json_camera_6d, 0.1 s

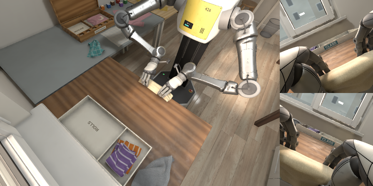R 61 -68 975, -14 88 45, -55 31 -78, 38, tips 15 26 133, 24 80 135, 7 81 135, -11 77 131. L 149 -3 940, -51 62 60, 54 -31 78, 40, tips 14 -25 134, 25 -81 135, 7 -81 135, -11 -79 132. Base. Camera 774, 6 -56 -83
{"right": {"position": [0.061, -0.068, 0.975], "rotation": [0.826, 0.354, -0.438, -0.545, 0.306, -0.781], "gripper": 0.038, "thumb": [0.015, 0.026, 0.133], "index": [0.024, 0.080, 0.135], "middle": [0.007, 0.081, 0.135], "ring": [-0.011, 0.077, 0.131]}, "left": {"position": [0.149, -0.003, 0.940], "rotation": [-0.666, -0.724, 0.178, 0.544, -0.308, 0.780], "gripper": 0.040, "thumb": [0.014, -0.025, 0.134], "index": [0.025, -0.081, 0.135], "middle": [0.007, -0.081, 0.135], "ring": [-0.011, -0.079, 0.132]}, "base": [0.000, 0.000, 0.000]}

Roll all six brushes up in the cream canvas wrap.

{"right": {"position": [0.061, -0.068, 0.977], "rotation": [0.829, 0.348, -0.438, -0.539, 0.287, -0.792], "gripper": 0.033, "thumb": [0.014, 0.028, 0.133], "index": [0.024, 0.076, 0.135], "middle": [0.007, 0.079, 0.135], "ring": [-0.011, 0.075, 0.131]}, "left": {"position": [0.151, -0.005, 0.941], "rotation": [-0.661, -0.729, 0.177, 0.533, -0.290, 0.795], "gripper": 0.022, "thumb": [0.014, -0.030, 0.133], "index": [0.024, -0.076, 0.134], "middle": [0.007, -0.078, 0.134], "ring": [-0.011, -0.076, 0.132]}, "base": [0.000, 0.000, 0.000]}
